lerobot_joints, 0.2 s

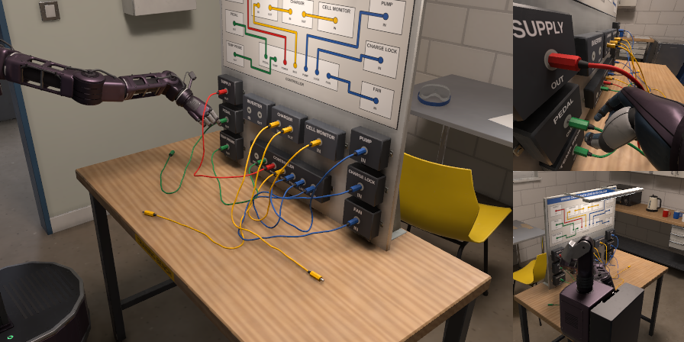R joints 65 52 -69 59 26 -64 130, 633 -510 976, 62 -8 -78, -12 -99 1, 12, tips 13 22 104, 13 57 106, 6 36 62, -8 34 55, -18 32 50. Torso joints 714. Base. Camera -304 -1744 1568, 60 66 -45, 74 -67 0
{"j1.pos": 65.2, "j2.pos": 52.0, "j3.pos": -68.7, "j4.pos": 58.6, "j5.pos": 26.1, "j6.pos": -64.3, "j7.pos": 130.0, "grip.pos": 15, "thumb_x.pos": 12.8, "thumb_y.pos": 22.2, "thumb_z.pos": 104.3, "index_x.pos": 12.6, "index_y.pos": 56.9, "index_z.pos": 105.5, "middle_x.pos": 5.7, "middle_y.pos": 36.2, "middle_z.pos": 61.7, "ring_x.pos": -8.0, "ring_y.pos": 33.7, "ring_z.pos": 55.0, "little_x.pos": -18.0, "little_y.pos": 32.4, "little_z.pos": 49.8, "t1.pos": 714.0, "forward.pos": 0.0, "left.pos": 0.0, "turn_left.pos": 0.0}

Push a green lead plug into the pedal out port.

{"j1.pos": 65.2, "j2.pos": 52.0, "j3.pos": -68.7, "j4.pos": 58.6, "j5.pos": 26.1, "j6.pos": -64.3, "j7.pos": 130.0, "grip.pos": 14, "thumb_x.pos": 12.7, "thumb_y.pos": 21.9, "thumb_z.pos": 105.0, "index_x.pos": 12.6, "index_y.pos": 56.7, "index_z.pos": 105.8, "middle_x.pos": 5.6, "middle_y.pos": 36.3, "middle_z.pos": 61.9, "ring_x.pos": -8.1, "ring_y.pos": 33.9, "ring_z.pos": 55.1, "little_x.pos": -17.8, "little_y.pos": 32.4, "little_z.pos": 49.9, "t1.pos": 714.0, "forward.pos": 0.1, "left.pos": 0.0, "turn_left.pos": 0.0}
